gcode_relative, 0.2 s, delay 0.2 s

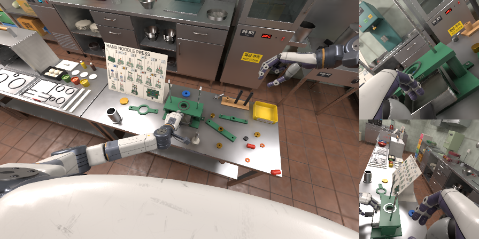R 565 -249 1144, -15 42 -90, 59 76 26, 26, tips 15 26 124, 24 67 125, 7 67 125, -10 40 66, -21 39 60. L 514 79 828, 39 -6 -92, -91 13 -40, 50, tips 15 -14 124, 24 -79 126, 6 -79 125, -10 -41 66, -21 -39 60. Base. Head 9 58. Camera 118 11 1503, 52 8 -85, 16 -99 0

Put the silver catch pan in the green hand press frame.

T1 G91 G1 X0.0 Y0.0 Z0.0 A0.0 B0.0 C0.0 S26.6
T2 G91 G1 X1.5 Y-1.0 Z0.8 A-0.5 B-2.4 C0.0 S49.4
